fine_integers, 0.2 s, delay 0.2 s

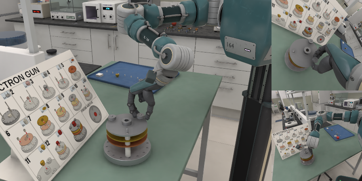R 475 1 121, 0 2 -100, 49 -87 -1, 25, tips 16 26 124, 25 65 125, 8 67 126, -10 43 56, -22 42 51. Base. Camera 805 635 523, -40 -82 -41, -90 44 -1
47480,59,12073,-30270,-7857,-77,2478,1567,2594,12443,2469,6479,12540,750,6665,12646,-1002,4311,5577,-2181,4151,5073,0,0,0

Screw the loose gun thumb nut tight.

47402,128,12070,-27477,-14978,-54,3121,1474,2418,12443,2389,6984,12536,673,6949,12567,-993,4143,6275,-2099,3926,5661,-28,-4,0
